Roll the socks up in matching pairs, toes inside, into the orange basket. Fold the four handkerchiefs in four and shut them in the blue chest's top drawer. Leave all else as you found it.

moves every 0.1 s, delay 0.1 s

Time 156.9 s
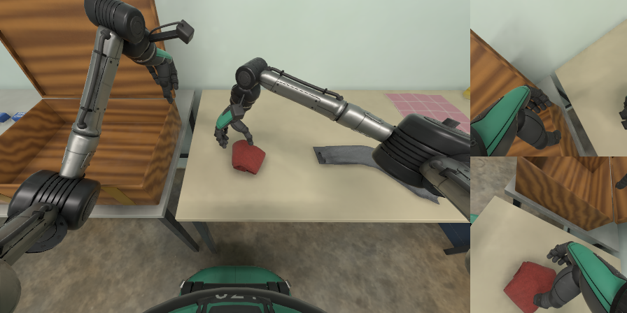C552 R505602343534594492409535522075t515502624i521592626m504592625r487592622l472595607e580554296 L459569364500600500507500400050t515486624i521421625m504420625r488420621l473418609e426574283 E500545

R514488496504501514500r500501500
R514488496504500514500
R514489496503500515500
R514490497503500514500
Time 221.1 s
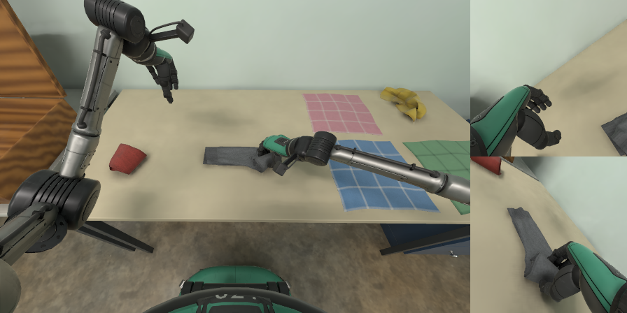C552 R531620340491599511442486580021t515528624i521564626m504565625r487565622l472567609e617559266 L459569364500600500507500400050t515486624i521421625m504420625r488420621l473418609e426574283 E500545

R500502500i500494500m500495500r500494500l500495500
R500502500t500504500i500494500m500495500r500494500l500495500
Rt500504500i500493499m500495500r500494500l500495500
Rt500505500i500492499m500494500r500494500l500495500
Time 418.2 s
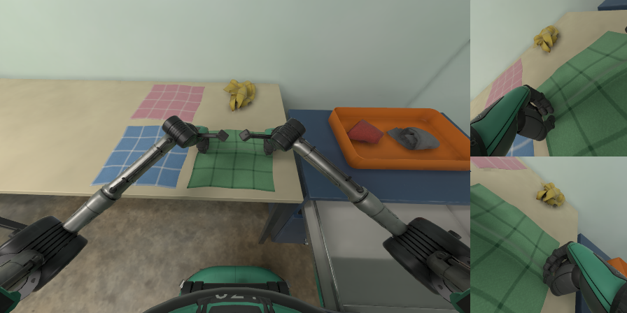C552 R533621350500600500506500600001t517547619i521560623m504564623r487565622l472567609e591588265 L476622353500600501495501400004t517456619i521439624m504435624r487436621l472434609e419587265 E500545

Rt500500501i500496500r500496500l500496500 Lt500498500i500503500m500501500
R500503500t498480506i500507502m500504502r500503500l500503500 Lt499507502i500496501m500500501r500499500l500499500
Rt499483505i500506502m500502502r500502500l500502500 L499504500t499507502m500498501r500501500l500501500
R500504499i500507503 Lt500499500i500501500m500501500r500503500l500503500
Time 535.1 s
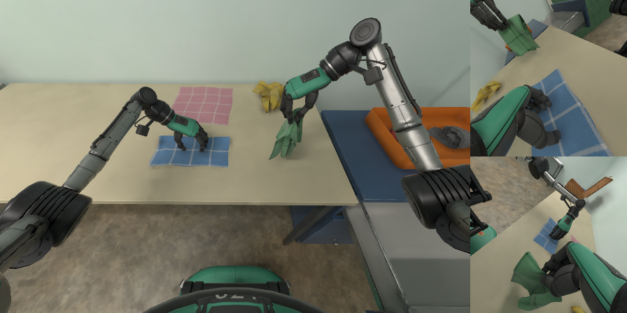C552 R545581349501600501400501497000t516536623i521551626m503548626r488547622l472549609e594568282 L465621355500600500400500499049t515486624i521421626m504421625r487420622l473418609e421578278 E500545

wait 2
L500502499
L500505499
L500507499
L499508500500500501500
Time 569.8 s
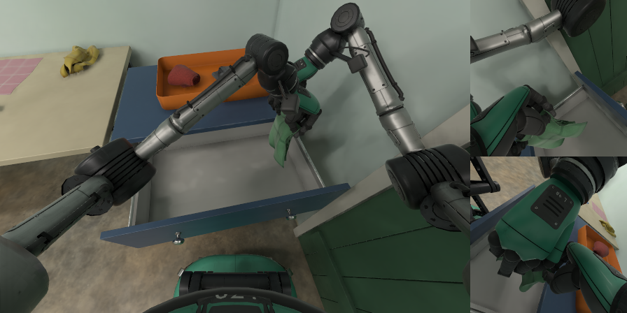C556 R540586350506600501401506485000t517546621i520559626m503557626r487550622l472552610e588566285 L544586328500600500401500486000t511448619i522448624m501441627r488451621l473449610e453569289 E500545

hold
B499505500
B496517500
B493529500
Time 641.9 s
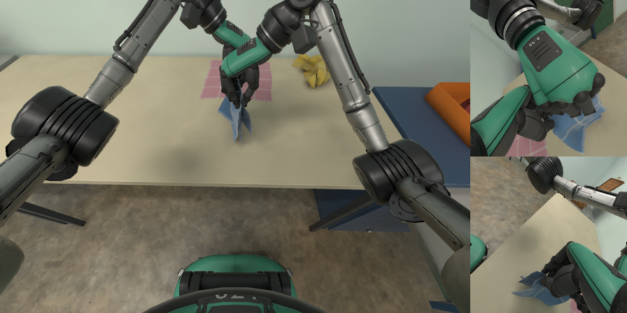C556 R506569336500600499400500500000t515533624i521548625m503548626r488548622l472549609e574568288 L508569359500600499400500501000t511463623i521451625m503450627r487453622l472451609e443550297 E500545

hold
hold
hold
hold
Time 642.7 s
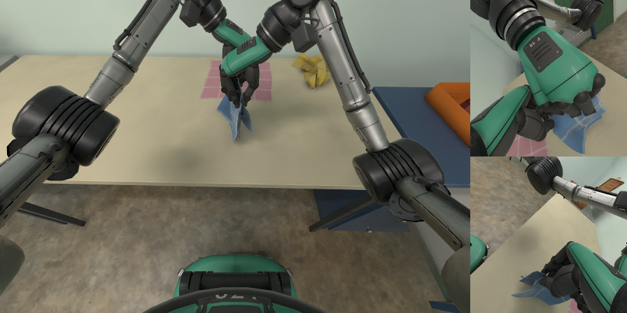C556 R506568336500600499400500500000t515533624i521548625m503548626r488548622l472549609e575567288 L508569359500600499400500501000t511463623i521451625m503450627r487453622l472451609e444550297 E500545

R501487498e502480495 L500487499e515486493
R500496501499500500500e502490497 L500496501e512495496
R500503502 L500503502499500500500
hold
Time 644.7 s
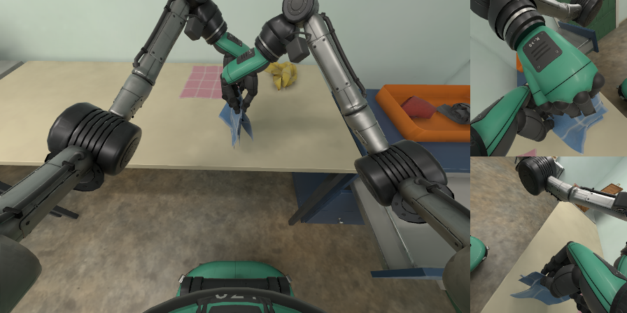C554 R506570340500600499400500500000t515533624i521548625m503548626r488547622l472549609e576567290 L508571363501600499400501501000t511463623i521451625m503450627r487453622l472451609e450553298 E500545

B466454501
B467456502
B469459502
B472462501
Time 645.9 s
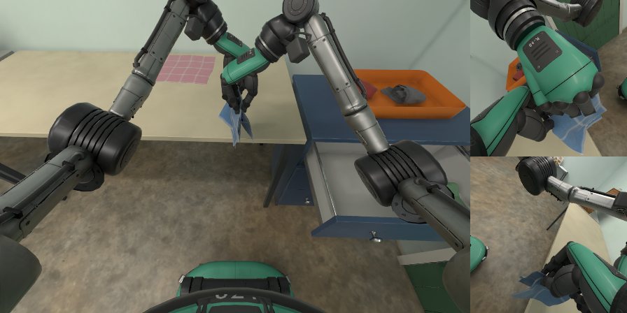C554 R506570340500600499400500500000t515533624i521548625m503548626r488547622l472549609e575567291 L508571363500600499400500501000t511463623i522451625m503450627r487453622l472451609e450553298 E500545

B502484496
B503474493
B503465490
B505457488
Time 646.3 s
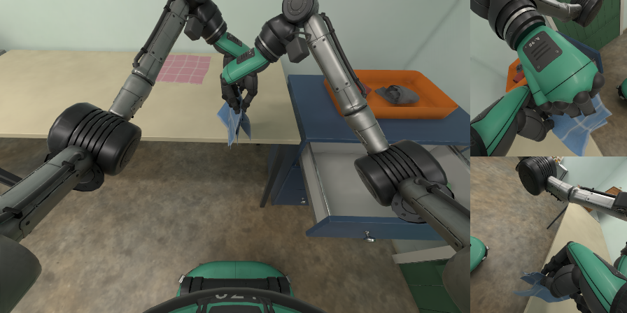C554 R506570340501600499400501500000t515533624i521548625m503548626r488547622l472549609e577567290 L508571363501600499400501501000t511463623i522451625m503450627r487453622l472451609e452553298 E500545

B505451487
B506445485
B506439483
B506434483
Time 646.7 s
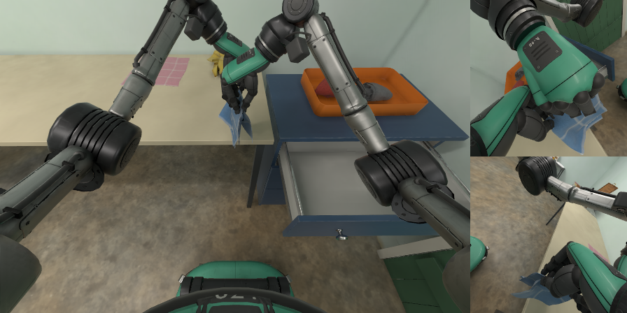C554 R506570340500600499400500500000t515533624i521548625m503548626r488547622l472549609e576567290 L508571363501600499400501501000t511463623i522451625m503450627r487453622l472451609e451553298 E500545

B506431482
B507430481
B507429480
B507430481
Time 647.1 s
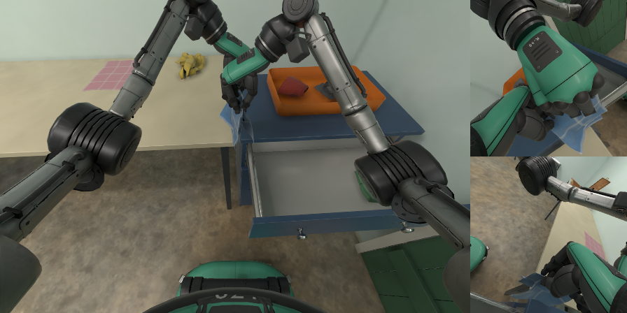C554 R506570340500600499400500500000t515533624i521548625m503548626r488547622l472549609e575567290 L508571363500600499400500501000t511463623i522451625m503450627r487453622l472451609e450553298 E500545

B506431482
B506435482
B506439483
B506444485
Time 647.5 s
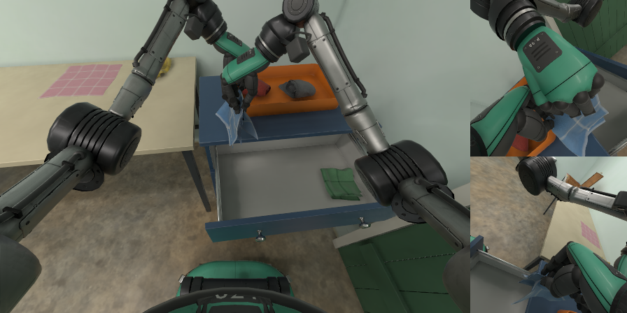C554 R506570340500600499400500500000t515533624i521548625m503548626r488547622l472549609e575567290 L507571363500600499400500501000t511463623i522451625m503450627r487453622l472451609e450553298 E500545

L498500500500500500500i496525486 B505450487
Rt507545475 L498499500 B504458489
B503466491
B503475493
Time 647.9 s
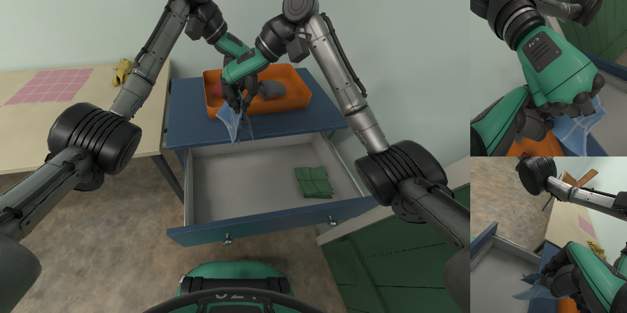C554 R506570340500600499400500500000t515533624i521548625m503548626r488547622l472549609e577567290 L508571363500600499400500501000t510463623i522452625m503450627r487453622l472451609e452553298 E500545

B502484495
B501493498
hold
hold
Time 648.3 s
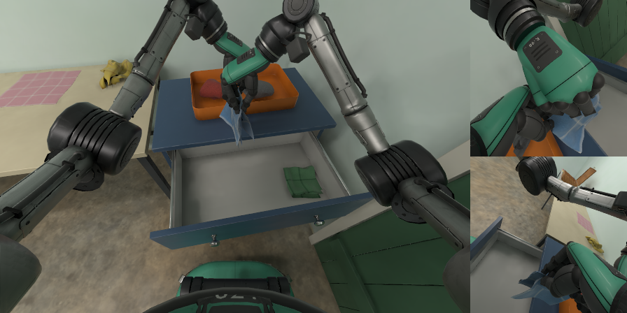C554 R506570340500600499400500500000t515533624i521548625m503548626r488548622l472549609e575567290 L507571363500600499400500501000t511463623i522452625m503450627r487453622l472451609e450553298 E500545

hold
hold
hold
hold
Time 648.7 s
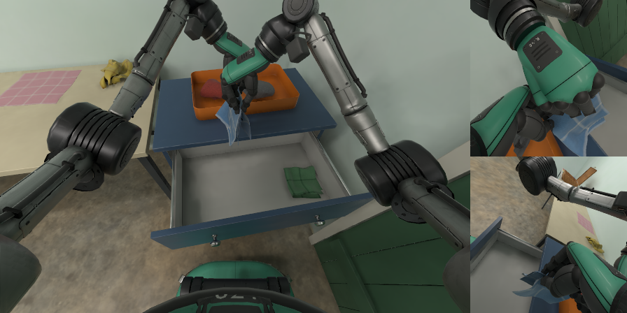C554 R506570340500600499400500500000t515533624i521548625m503548626r488548622l472549609e576567290 L508571363500600499400500501000t511463623i522452625m503450627r487453622l472451609e450553298 E500545

hold
hold
hold
hold
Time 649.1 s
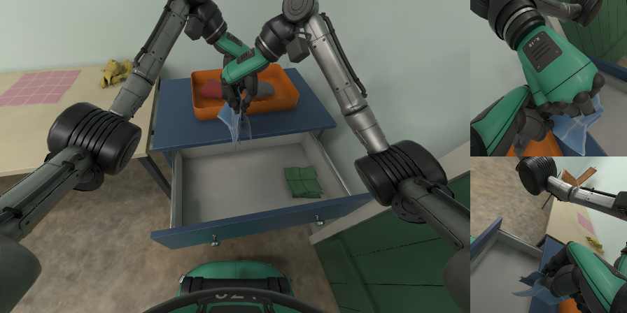C554 R506570340500600499400500500000t515533624i521548625m503548626r488547622l472549609e576567290 L508571363500600499400500501000t511463623i522452625m503450627r487453622l472451609e450553298 E500545

hold
hold
hold
hold
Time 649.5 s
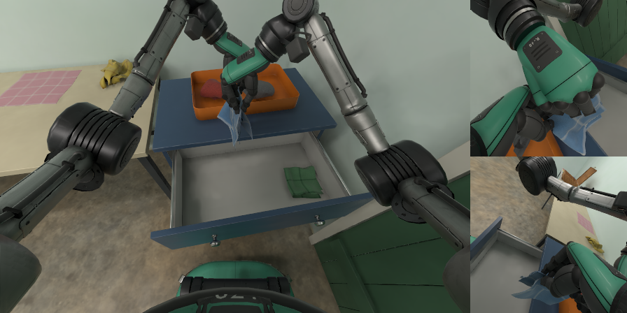C554 R506570340500600499400500500000t515533624i521548625m503548626r488547622l472549609e576567290 L508571363500600499400500501000t511463623i522452625m503450627r487453622l472451609e450553298 E500545

hold
hold
hold
hold
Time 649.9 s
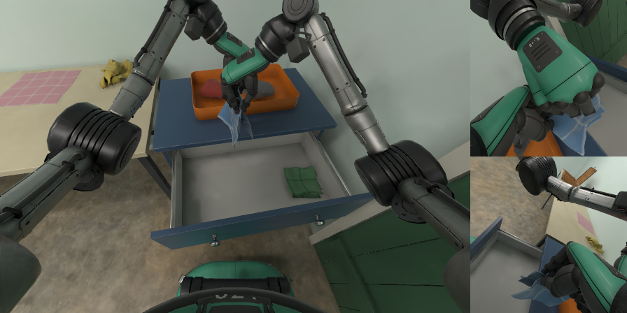C554 R506570340500600499400500500000t515533624i521548625m503548626r488548622l472549609e576567290 L508571363500600499400500501000t511463623i522451625m503450627r487453622l472451609e450553298 E500545

hold
hold
hold
hold
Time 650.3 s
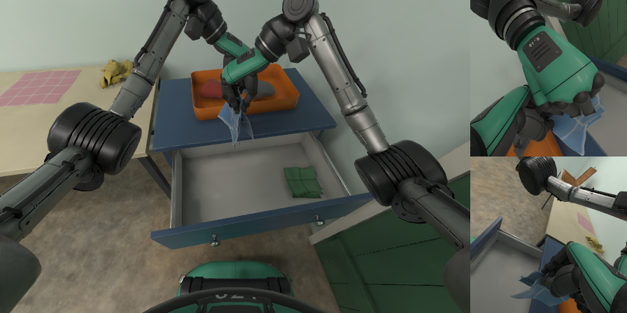C554 R506570340500600499400500500000t515533624i521548625m503548626r488548622l472549609e576567290 L508571363500600499400500501000t511463623i522451625m503450627r487453622l472451609e450553298 E500545

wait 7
R512506493500498498500 L511506493500498498500e495508497
R525512486500496497500 L522512486501496497500e494516494
R531515483501496496500 L527516483501496496500e497522492
R531514483501496496500e528506486 L528515483500496496500
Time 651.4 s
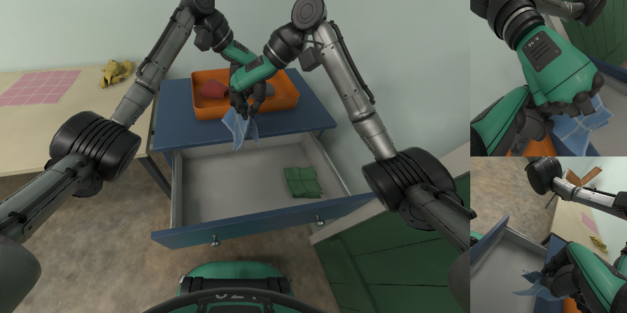C554 R513574337503600500400503496000t515533624i521548625m503548626r488547622l472549609e580569288 L513575360503600500400503497000t511463623i522451625m503450627r487453622l472451609e449557297 E500545

R530515484500496496500e532501485 L527516483500495496500
R530515484500496496500e530500484 L527514483501495496500e500518491
R530515484500496496500 L527515483501496495500e497514492
R530515483500496496500 L527516483500496495500e499514492
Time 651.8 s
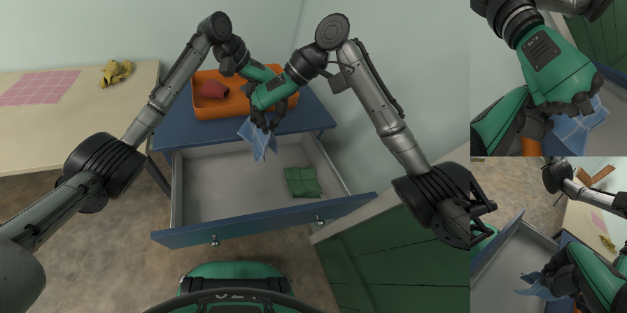C554 R526580330509600501401509490000t515533624i521548625m503548626r488547622l472549609e592570281 L525581353508600501401508491000t511463623i522451625m503450627r487453622l472451609e449565293 E500545

R530515484500496496500 L527515483500495496500
R530516484500496496500 L527515483501495496500
R530515484500495496500 L527515483501496496500
R529515485500496495500 L526516484501496495500
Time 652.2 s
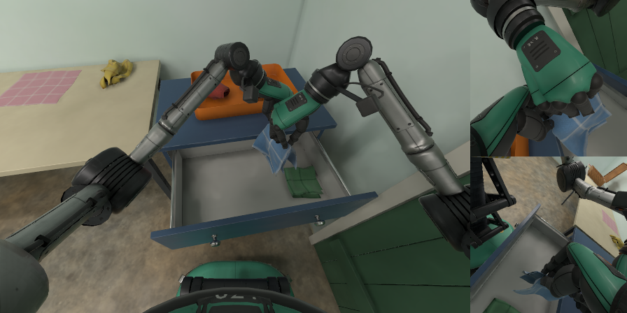C554 R539587324514599503402514484000t515533624i521548625m503548626r488547622l472549609e602572273 L536587346514599503402514484000t511463623i522452625m503450627r487453622l472451609e450571289 E500545

R524519491500498494500 L522519491501497495500
R519525498501499493500 L517525499501499495500
R516528502501500493500 L515527503501500495500
R515528503501500493500 L515527503501500495500
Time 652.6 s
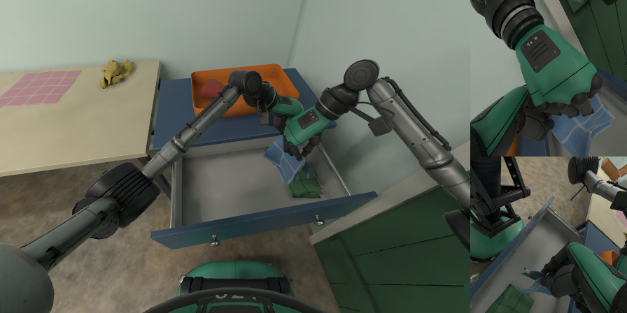C554 R548594321521598504404522482000t515533624i521548625m503548626r488547622l472549609e608572266 L545595343520598504404520481000t511463623i522452625m503450627r487453622l472451609e453577285 E500545

R515527503501500493500 L515527503501500495500
R515527502501500493500 L515527503501500495500t510460477e505501498
R516526502502500493500 L514527503501500495500e503498501
R516527502502500492500 L514527504501500495500e504497503
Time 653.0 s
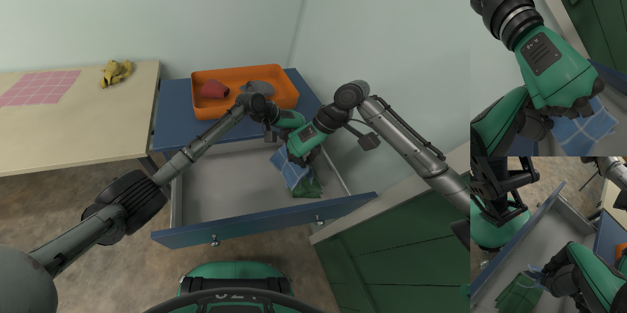C554 R555608322532595506407532482000t515533624i521548625m503548626r488547622l472549609e610572263 L553608345527596505406528481000t510463622i522451625m503450627r487453622l472451609e457580282 E500545

R515527502502500492500 L515528504501500495500e505496504
R514526502501500493500 L514525504502500496500e507495504
R510515502501500496500 L507515503e504496502
R504505500
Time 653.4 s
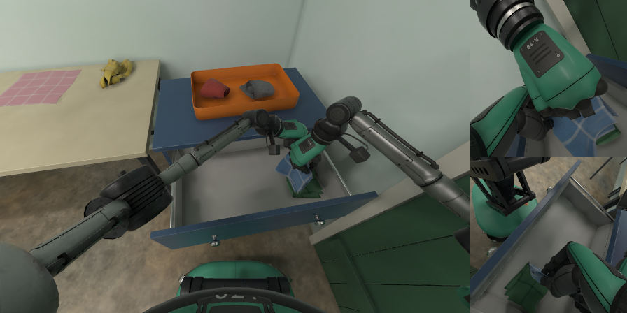C554 R561617323540591508411541482000t515533624i521548625m503548626r488547622l472549609e611573260 L559618345533594506407533482000t510462622i522451625m503450627r487453622l472451609e459577284 E500545

R500500499 L499500501500500499500
hold
hold
Li496527485
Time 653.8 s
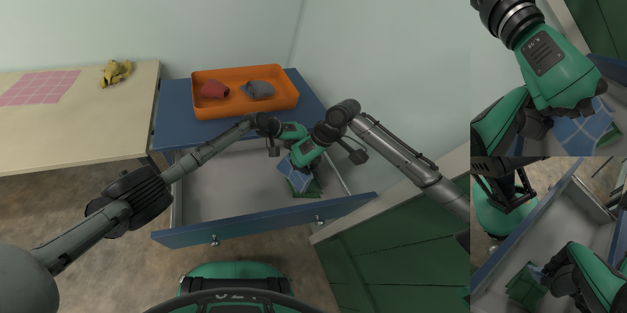C554 R562619324541591508411542483000t515533624i521548625m503548626r488547622l472549609e611573260 L559619346534594506408535482000t511461622i522450626m503449628r487453622l472451609e460577284 E500545

Lt510462478
hold
hold
hold
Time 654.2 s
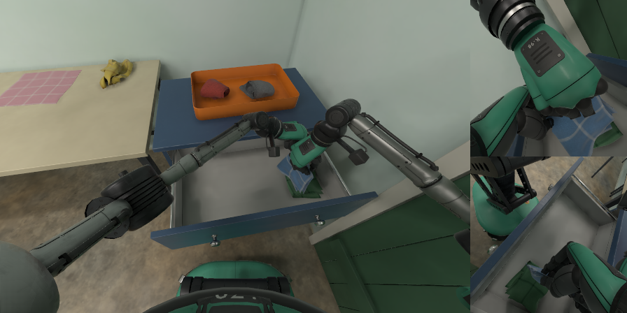C554 R562619324541591508411542483000t515533624i521548625m503548626r488547622l472549609e611573260 L559619346534594506408535482000t511460622i522450626m503449628r487453622l472451609e460577284 E500545

hold
hold
hold
hold
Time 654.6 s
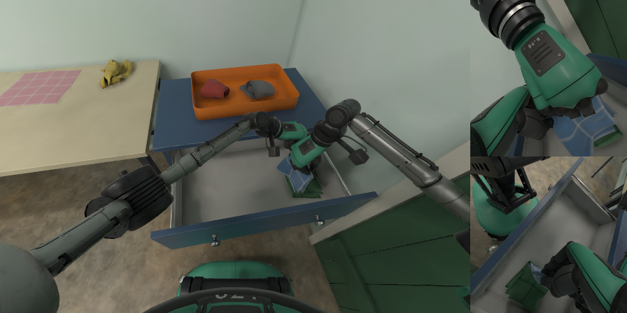C554 R562619324541591508411542483000t515533624i521548625m503548626r488547622l472549609e611573260 L559619346534594506408535482000t511460622i522449626m503449628r487453622l472451609e460577284 E500545

hold
hold
hold
hold
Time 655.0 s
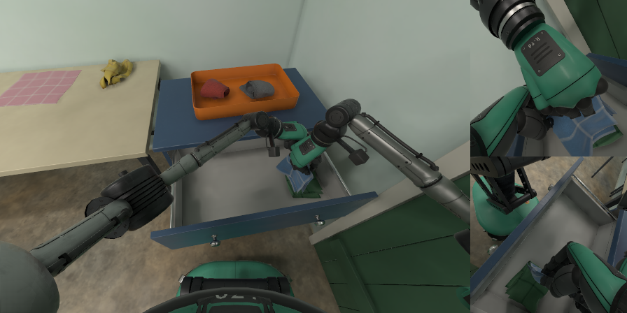C554 R562619324541591508411542483000t515533624i521548625m503548626r488547622l472549609e611573260 L559619346534594506408535482000t511460622i522449626m503449628r487453622l472451609e460577284 E500545

hold
hold
hold
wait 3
R493506498500500499500 L492506499e491501500
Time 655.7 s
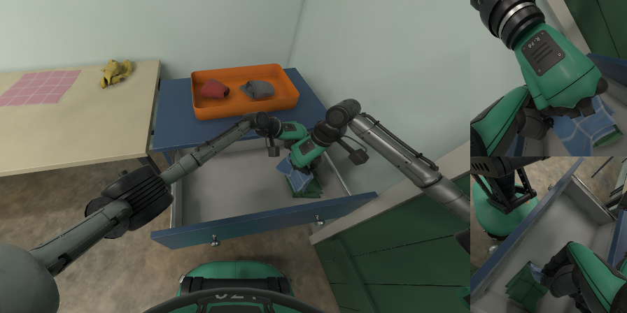C554 R562619324541591508411542483000t515533624i521548625m503548626r488547622l472549609e611573260 L559619346534594506408534482000t511460622i522449626m503449628r487453622l472451609e460577284 E500545

R487513497500501498500 L485513498501500499500e484503500
R483516496500501497500 L482516498e483506497
R484516496500500497500 L483516498
R487516496500500498500 L486516498500500499500
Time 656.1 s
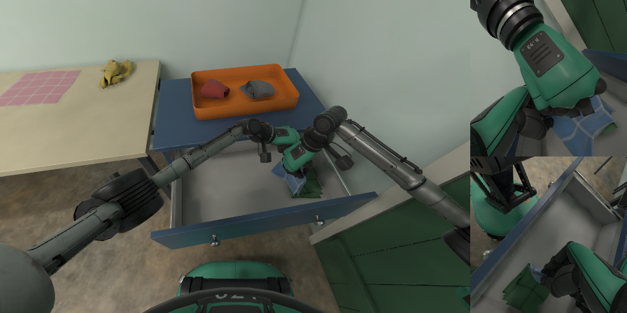C554 R557624323544589508412545483000t515533624i521548625m503548626r488547622l472549609e609575261 L554625345535593507408536482000t512459622i522449626m503449628r487453622l472451609e455579283 E500545

R490515497501501498500 L488515499
R491515497501500498500 L491514499500500499500
R492515497500500498500 L491514499500500499500
R490513497500500498500 L489513499
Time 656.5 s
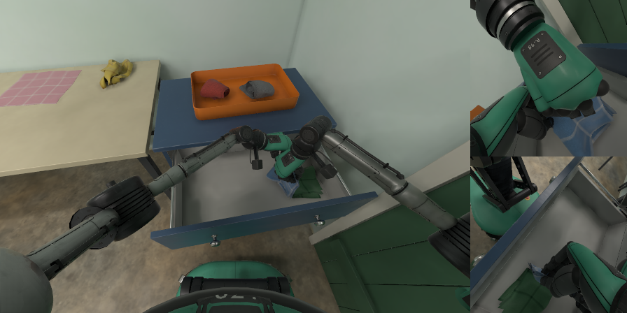C554 R553630322547588509414548483000t515533624i521548625m503548626r488547622l472549609e605578262 L550631344536593507409537482000t512459622i522449626m503449628r487453622l472451609e453582280 E500545

R488511497501500498500 L488511499
R488509497501500498500 L487509499
R488509497500501498500 L487508499
R488509497500501498500 L487509499
